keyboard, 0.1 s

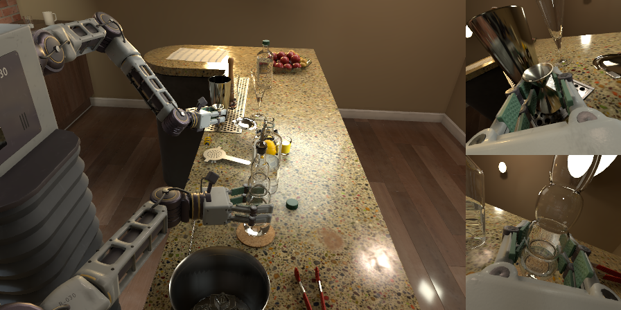R 77 545 653, 98 9 17, 17 0 -98, 60. L -57 580 1239, 57 23 79, 81 1 -59, 38. Camera 644, 1 53 85, 100 -1 0

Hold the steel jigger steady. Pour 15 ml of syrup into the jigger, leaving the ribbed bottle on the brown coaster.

R> d1 f3 s1 x10 L> f3 w3 x8
